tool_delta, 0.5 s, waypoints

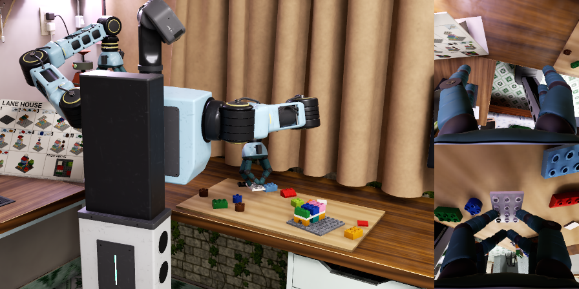R 146 628 1797, 10 94 -32, 95 0 30, 28, tips 19 -21 131, 19 23 132, -19 6 127, -19 -6 127. L -370 347 1969, 0 100 0, 94 0 -33, 112, tips 19 66 131, 19 -66 131, -19 -66 131, -19 66 131. Base. Camera 1453, 0 27 96, 100 -1 0

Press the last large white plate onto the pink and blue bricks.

R423529499514499539485t500523490i500465483m500483490r500517490 L500501500500500500500 B500500500
